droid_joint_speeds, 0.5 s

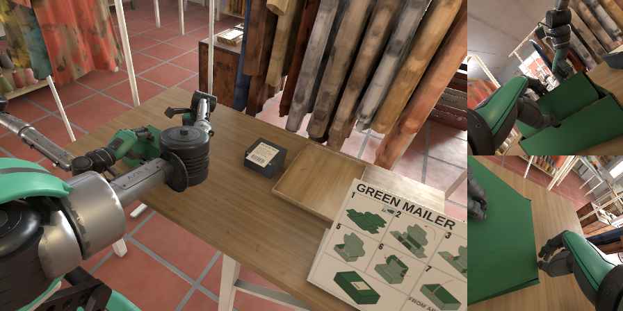R joints 85 9 -96 43 106 -48 -31, 635 5 90, -3 -6 -100, 53 85 -7, 5, tips 16 37 125, 24 56 125, 6 56 125, -10 40 66, -22 39 60. L joints 60 41 -101 119 -35 -87 104, 487 74 116, 73 4 -68, -68 -2 -73, 44, tips 15 -17 125, 24 -76 125, 7 -76 125, -10 -41 66, -22 -40 59. Torso joints 293. Base. Camera 24 -500 714, 66 35 -66, 52 -85 7

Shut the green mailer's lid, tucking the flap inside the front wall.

[0.00, 0.00, 0.00, 0.00, 0.00, 0.00, 0.00, 0.91, -0.003, 0.001, -0.001, 0.000, 0.000, 0.000, 0.000, 0.000, 0.000, 0.000, 0.000, 0.000, 0.000, 0.000, 0.000, -0.04, -0.01, -0.05, -0.05, -0.15, -0.01, 0.07, 0.50, -0.002, 0.005, -0.002, 0.000, -0.008, 0.000, 0.000, -0.006, 0.000, 0.000, 0.000, 0.000, 0.000, 0.000, 0.000, 0.000, 0.000, 0.000, 0.000]
